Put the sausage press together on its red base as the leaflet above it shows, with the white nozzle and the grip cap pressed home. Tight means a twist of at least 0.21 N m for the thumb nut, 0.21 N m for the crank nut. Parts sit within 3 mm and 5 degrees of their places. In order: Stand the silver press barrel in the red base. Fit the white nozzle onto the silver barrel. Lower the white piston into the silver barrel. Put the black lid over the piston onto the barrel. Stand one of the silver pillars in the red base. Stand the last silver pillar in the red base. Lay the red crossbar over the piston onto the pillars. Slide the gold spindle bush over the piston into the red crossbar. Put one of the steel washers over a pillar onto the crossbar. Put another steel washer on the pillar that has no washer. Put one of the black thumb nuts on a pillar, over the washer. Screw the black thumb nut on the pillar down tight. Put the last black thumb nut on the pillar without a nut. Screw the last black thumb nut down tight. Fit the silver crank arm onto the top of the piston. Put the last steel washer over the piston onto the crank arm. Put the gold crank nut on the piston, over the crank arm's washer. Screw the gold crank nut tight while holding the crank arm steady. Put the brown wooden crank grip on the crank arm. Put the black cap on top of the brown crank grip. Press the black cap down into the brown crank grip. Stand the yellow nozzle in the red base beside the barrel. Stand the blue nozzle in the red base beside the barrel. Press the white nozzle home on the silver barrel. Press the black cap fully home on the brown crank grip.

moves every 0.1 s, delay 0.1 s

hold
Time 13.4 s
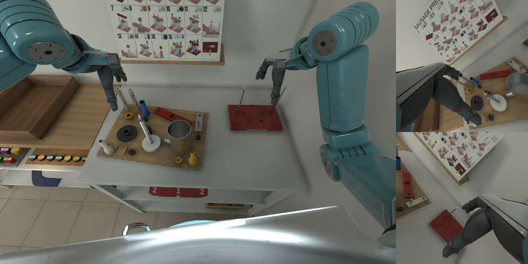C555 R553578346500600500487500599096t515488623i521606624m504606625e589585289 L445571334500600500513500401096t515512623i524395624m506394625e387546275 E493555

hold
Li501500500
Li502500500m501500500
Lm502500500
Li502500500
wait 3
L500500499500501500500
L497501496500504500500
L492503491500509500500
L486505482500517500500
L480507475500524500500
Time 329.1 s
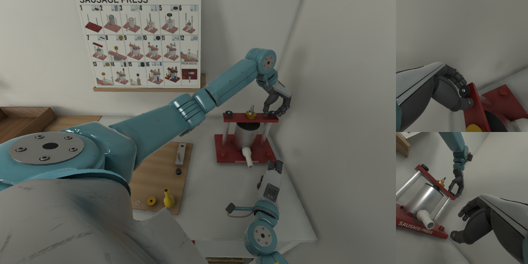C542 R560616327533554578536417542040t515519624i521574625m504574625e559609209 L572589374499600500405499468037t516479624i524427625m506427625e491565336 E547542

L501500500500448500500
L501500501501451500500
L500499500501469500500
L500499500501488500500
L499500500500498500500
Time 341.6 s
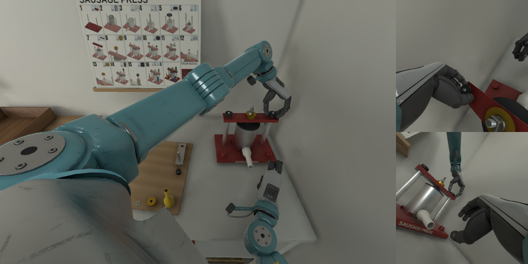C542 R560616326533554578536417542040t515519624i521574625m504574625e558609209 L572589375500600501405500532022t521471624i524431625m504438624e504544332 E547542

L500500496t497508500i500493500m501490501
Lt495509500i500492500m501489501
Li500496500m502492501
Lt497502500i500501500m502497500
L500500501500497500500i500503500m501500500
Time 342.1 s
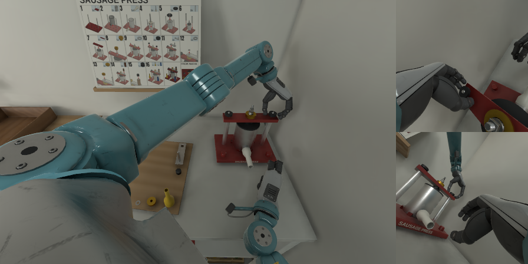C542 R560616327533554578536417542040t515519624i521574625m504574625e559609209 L572589374499600500406499533040t517480624i524423625m505426625e504544333 E547542

L500500501500490500500
L499501500500484500500
L499501499500482500500
L500500499500482500500
L500500499500477500500
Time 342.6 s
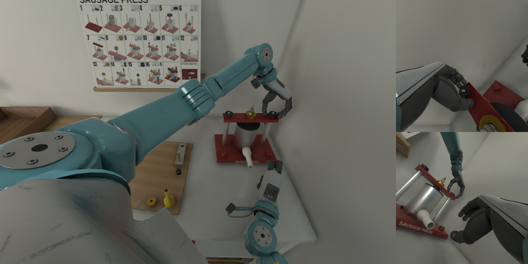C542 R560616327533554578536417542040t515519624i521574625m504574625e559609209 L572589374499600500401499514038t516480624i524426625m506426625e496555336 E547542

L500500500500466500500
L500500500500459499500
L501500500500456499500
L500500500500456500500m500502500
L500500500500456500500
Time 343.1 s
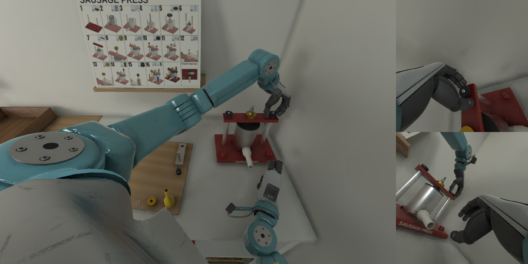C542 R560616327533554578536417542040t515519624i521574625m504574625e559609209 L572589374499600500412499453039t516480624i524426625m506426625e489565337 E547542

L501500500500465499500t500495500i500506500m500505500e511499495
L501500500500482499500t500490500i500512500m500510500
L500500500500495500500t499489500i500513500m500512500
L499501500500499501500t499490500i500506500m500511500
L500501500500505501500t500500499m500501499
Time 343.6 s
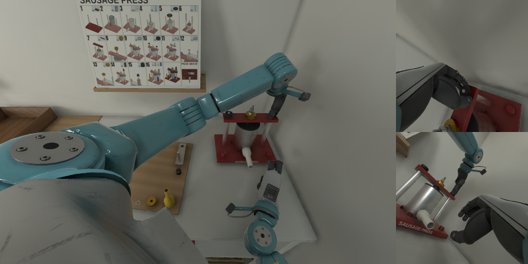C542 R560616327533554578536417542040t515519624i521574625m504574625e559609209 L572589374500600500443500418024t515473624i524434626m506434626e492565335 E547542

L500501500499516500500t501490497i498507497m500504497
L499501500499523500500t502479493i498513496m500509495
L499501499500526500500t502472489i497516494m499512494
L500500498500526500500t501474490i498517494
L500500498499526500500t499474490i497519494m500511495
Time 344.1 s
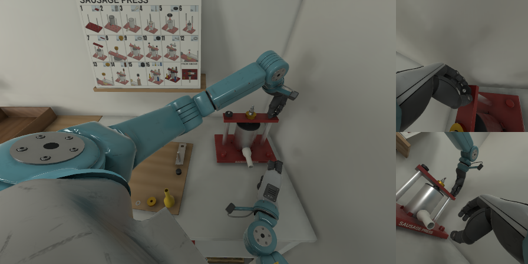C542 R560616327533554578536417542040t515519624i521574625m504574625e559609209 L572589374499600500423500437020t518471624i524434626m506437625e489565336 E547542

L501500499499526500500t497475491
L501500498499527500500t495475491
L501500497500527500500t492475491m501509497
L501500496500527500500
L501500495500528501500t488476490
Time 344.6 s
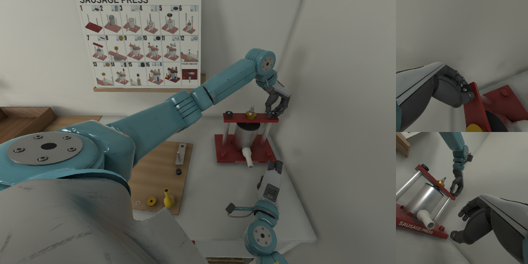C542 R560616326533554578536417542040t515519624i521574625m504574625e559609209 L572589375500600500403500477018t525469624i524434626m505439624e489562337 E547542

L500500497500528501500
L499500499499522500500t487476490i498517494m500510495
hold
L499500498500504501500t484476490
hold
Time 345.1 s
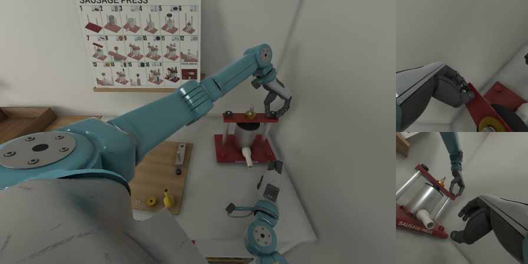C542 R560616327533554578536417542040t515519624i521574625m504574625e558609209 L572589374500600500401500514017t525469624i523436626m505438625e496555336 E547542

Lt483476490
Lt494488497i500508498m501505498
Lt501500500i500499500m500501500
Lt501501500m500500499
Lt500502500i499498500m500499500
